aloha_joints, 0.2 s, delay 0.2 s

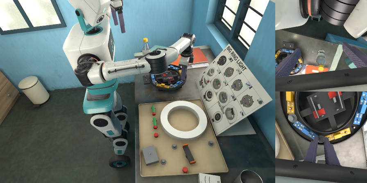R joints 96 8 -104 62 -78 81 -100, 553 -37 78, 0 0 -100, 46 89 0, 19. L joints 133 59 -69 132 -31 111 -69, 184 223 342, 0 0 -100, -35 94 0, 128. Torso joints 405. Base. Camera 294 -822 789, -4 70 -71, 99 -6 -11
[2.318, 1.022, -1.199, 2.303, -0.533, 1.943, -1.202, 1.00, 1.679, 0.131, -1.816, 1.082, -1.361, 1.417, -1.743, 0.15, 0.405, 0.000, 0.000, 0.000]

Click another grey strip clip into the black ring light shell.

[2.319, 1.021, -1.199, 2.303, -0.533, 1.943, -1.202, 1.00, 1.704, 0.144, -1.803, 1.090, -1.350, 1.443, -1.747, 0.15, 0.405, 0.000, 0.000, 0.000]
